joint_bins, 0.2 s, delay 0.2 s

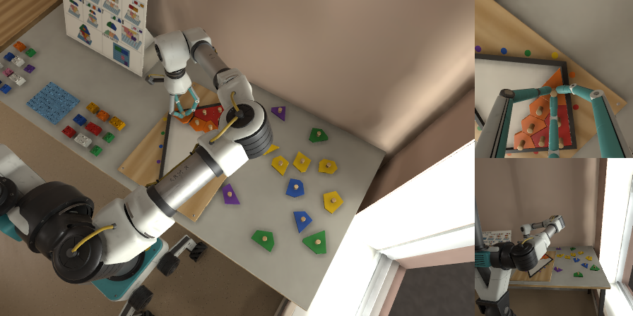R joints 111 19 -107 88 -75 79 -125, 538 36 42, -9 1 -100, 98 18 -9, 9, tips 0 -11 199, 10 5 200, -9 5 199. Torso joints 202. Base. Camera 207 -473 941, 31 25 -92, 60 -80 -1

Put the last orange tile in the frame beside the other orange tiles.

127 128 127 130 125 125 131 0 128 128 128 128 128 128 128 128 128 128 128 128 128
